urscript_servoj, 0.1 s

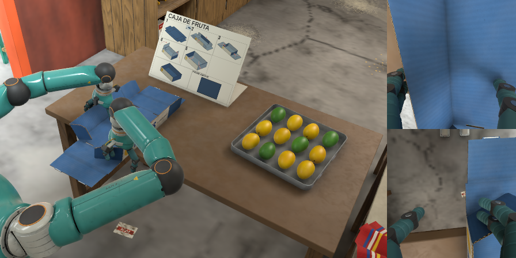R joints 124 68 -77 107 104 -86 -23, 502 -133 856, 0 9 -100, 0 100 9, 83, tips 0 -51 146, 12 50 147, -12 48 147. L joints 124 33 -74 50 -98 102 -53, 661 100 834, 2 22 -98, -9 -97 -22, 126, tips 0 75 145, 12 -74 147, -12 -74 147. Torso joints 309. Base. Camera -225 -820 1839, 66 38 -64, 53 -85 5
servoj([2.1587, 1.1883, -1.3359, 1.8661, 1.8220, -1.5048, -0.4006]) # right
rq_move(87) # right
set_thumb([0.000, -0.051, 0.146]) # right
set_index([0.012, 0.050, 0.147]) # right
set_middle([-0.012, 0.048, 0.147]) # right
servoj([2.1624, 0.5676, -1.2872, 0.8640, -1.7175, 1.7878, -0.9189]) # left
rq_move(0) # left
set_thumb([0.000, 0.075, 0.145]) # left
set_index([0.012, -0.074, 0.147]) # left
set_middle([-0.012, -0.074, 0.147]) # left
set_torso([0.309])
set_base([0.000, 0.000, 0.0000])

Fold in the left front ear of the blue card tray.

servoj([2.2127, 1.0337, -1.3564, 1.6578, 1.7967, -1.6068, -0.4426]) # right
rq_move(85) # right
set_thumb([0.000, -0.052, 0.145]) # right
set_middle([-0.012, 0.050, 0.147]) # right
servoj([2.1583, 0.5315, -1.3146, 0.8350, -1.7366, 1.7909, -0.9164]) # left
set_thumb([0.000, 0.080, 0.143]) # left
